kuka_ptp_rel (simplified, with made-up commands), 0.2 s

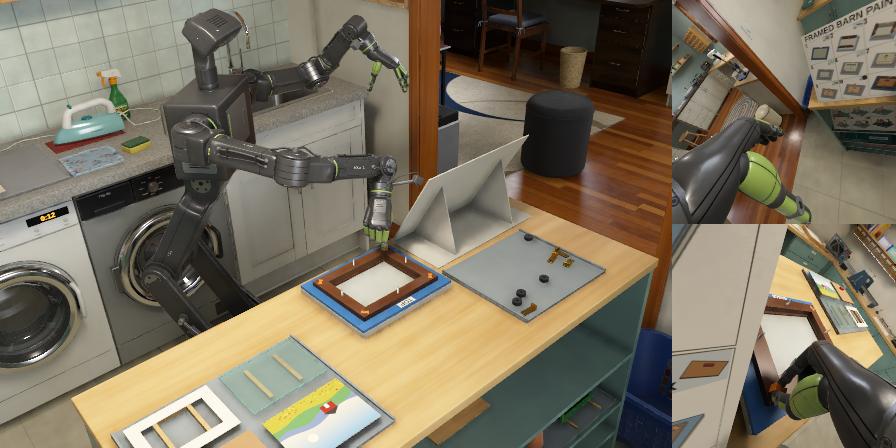R joints 85 18 -104 65 68 -101 136, 566 -201 56, -4 1 -100, 5 -100 -1, 0, tips 16 36 124, 16 54 125, 7 45 63, -10 43 56, -22 42 51. L joints 74 57 -35 102 65 -101 29, 508 340 330, 0 0 -100, -100 0 0, 96, tips 15 12 123, 21 -106 124, 4 -106 125, -13 -107 122, -28 -104 102. Torso joints 468. Base. Camera 805 -1773 1061, -20 84 -50, 98 20 -6

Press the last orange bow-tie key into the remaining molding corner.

R: PTP_REL {A1 -0.47, A2 -3.14, A3 -1.86, A4 -2.33, A5 -1.78, A6 -2.48, A7 0.65}
L: PTP_REL {A1 0.06, A2 -0.08, A3 -0.05, A4 0.01, A5 -0.05, A6 -0.06, A7 0.06}
